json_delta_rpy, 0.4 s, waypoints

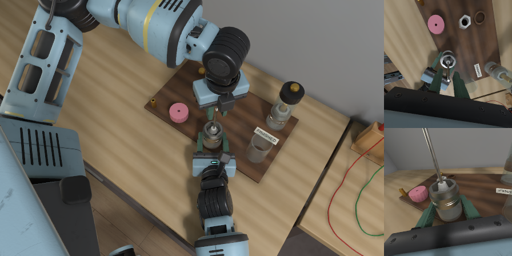R 486 296 37, 33 91 -26, 94 -34 0, 57. L 487 297 176, 0 0 -100, 100 -3 0, 25. Base. Camera 310 -16 774, 16 43 -89, 94 -33 1

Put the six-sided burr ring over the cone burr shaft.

{"right": {"position": {"x": 0.0, "y": 0.0, "z": 0.1}, "rotation": {"roll": -0.1, "pitch": 0.1, "yaw": 0.0}, "grip": 0.42}, "left": {"position": {"x": 3.8, "y": 14.2, "z": 53.3}, "rotation": {"roll": 1.3, "pitch": 0.3, "yaw": 5.0}, "grip": 0.47}}
